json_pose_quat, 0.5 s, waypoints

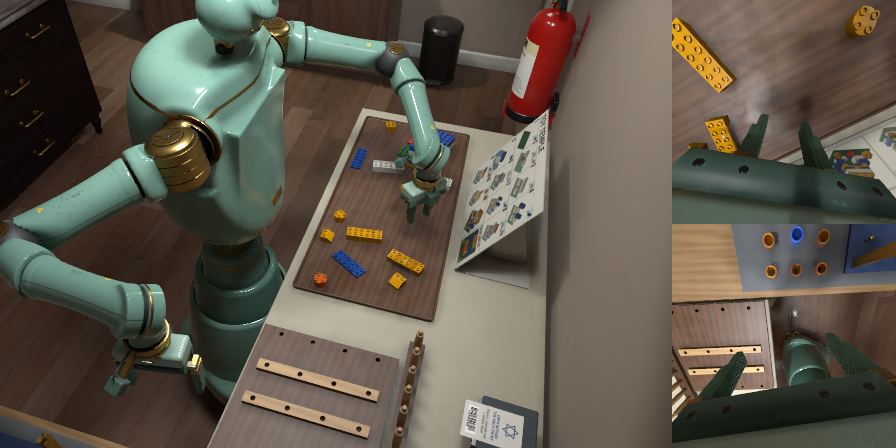R 158 -562 225, 0 0 -100, -99 -17 0, 110. L 499 128 77, -2 5 -100, 68 73 2, 44. Base. Camera 546 -927 1091, -18 68 -72, 96 28 2
{"right": {"position": [0.158, -0.562, 0.225], "rotation": [0.001, -0.765, 0.643, -0.002], "gripper": 0.110}, "left": {"position": [0.499, 0.128, 0.077], "rotation": [0.016, -0.367, -0.930, -0.018], "gripper": 0.044}, "base": [0.000, 0.000, 0.000]}

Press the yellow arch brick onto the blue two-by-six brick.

{"left": {"position": [0.495, 0.002, 0.059], "rotation": [-0.001, -0.170, -0.985, -0.008]}}
